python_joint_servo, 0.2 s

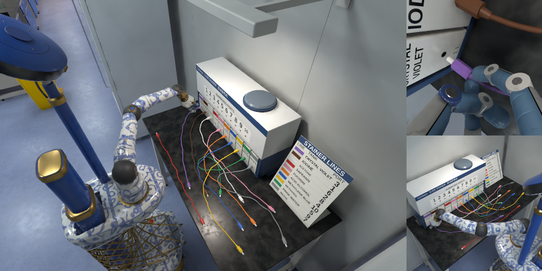R joints -71 74 -75 61 -110 -55 18, 630 435 896, 49 13 -86, -87 13 -48, 14, tips 0 28 102, 8 1 145, -9 2 144. Torso joints 482. Base. Camera 114 -739 1892, 31 64 -70, 88 -47 -3
arm.servo_j([-1.241, 1.287, -1.306, 1.071, -1.923, -0.952, 0.311])
arm.gripper.move(0.014)
arm.move_thumb(0.000, 0.028, 0.102)
arm.move_index(0.008, 0.001, 0.145)
arm.move_middle(-0.009, 0.002, 0.144)
torso.move(0.482)
base.move(0.000, 0.000, 0.000)

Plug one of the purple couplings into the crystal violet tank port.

arm.servo_j([-1.229, 1.294, -1.309, 1.050, -1.927, -0.959, 0.329])
arm.gripper.move(0.011)
arm.move_index(-0.007, 0.000, 0.137)
arm.move_middle(0.005, 0.001, 0.137)
